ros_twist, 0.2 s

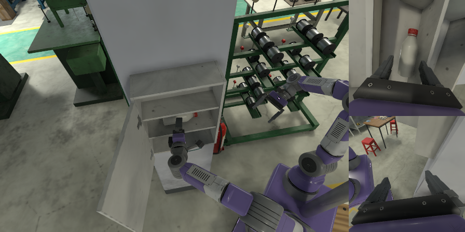R 337 -268 1322, 32 78 -54, 95 -27 18, 94. L 609 84 1423, 55 -80 -25, -18 18 -97, 69. Camera 280 473 2168, 41 -45 -79, -80 -59 -8

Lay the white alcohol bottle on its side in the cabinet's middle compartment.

right_twist: {linear: {x: 0.000, y: 0.000, z: 0.000}, angular: {x: 0.00, y: 0.00, z: 0.00}}
right_gripper: {position: 0.094}
left_twist: {linear: {x: -0.103, y: 0.103, z: 0.017}, angular: {x: 0.00, y: 0.00, z: 0.00}}
left_gripper: {position: 0.094}
